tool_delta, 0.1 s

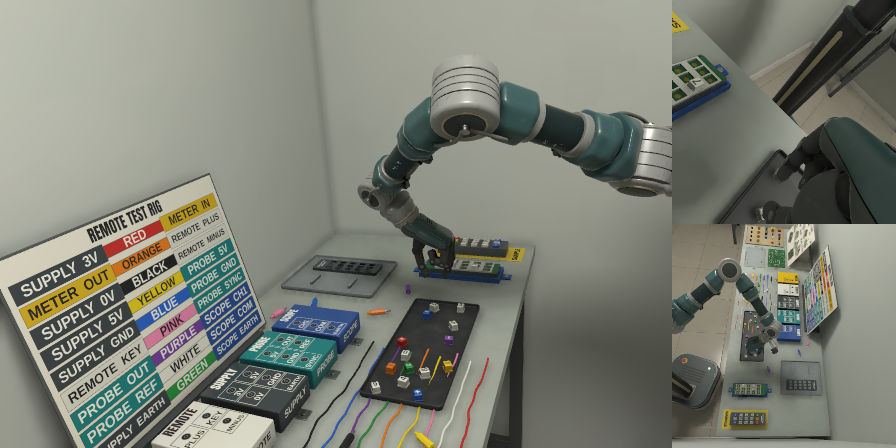R 164 475 1046, -2 100 7, 99 3 -17, 11, tips 15 28 124, 15 66 125, 7 43 70, -10 40 65, -22 40 58. Base. Camera 561, -3 32 95, 100 10 0

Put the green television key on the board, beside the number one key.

R428483497500497488500t500500500i500499500m500500502r500500501l501500502 B500500500
